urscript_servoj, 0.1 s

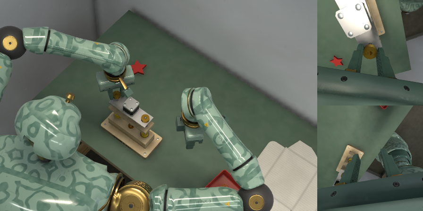R joints 131 76 -89 129 -116 138 71, 344 -323 287, 0 1 -100, -92 -40 0, 42. L joints 134 -1 -114 87 151 -84 133, 456 -52 215, 1 0 -100, -57 82 -1, 26. Torso joints 261. Base. Camera -310 -382 1578, 49 12 -86, 31 -95 4
servoj([2.2926, 1.3270, -1.5549, 2.2553, -2.0318, 2.4118, 1.2476]) # right
rq_move(157) # right
servoj([2.3412, -0.0162, -1.9970, 1.5153, 2.6289, -1.4680, 2.3270]) # left
rq_move(194) # left
set_torso([0.261])
set_base([0.000, 0.000, 0.0000])

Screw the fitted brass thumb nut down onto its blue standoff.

servoj([2.3294, -0.0175, -2.0032, 1.5236, 2.6097, -1.4514, 2.3286]) # left
rq_move(255) # left
set_base([0.000, 0.000, -0.0001])
